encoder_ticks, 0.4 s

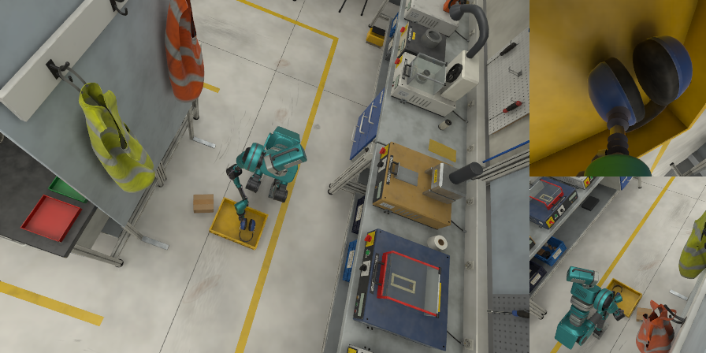R joints 48 21 -59 71 13 -25 48, 398 -77 83, 30 39 -87, -15 92 36, 40. Torso joints 18. Camera 986 -138 2356, -41 4 -91, -31 93 18
2596,2282,1377,2859,2195,1761,2591,40,18

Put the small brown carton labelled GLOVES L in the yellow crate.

2580,2392,1366,3047,2204,1657,2636,40,19
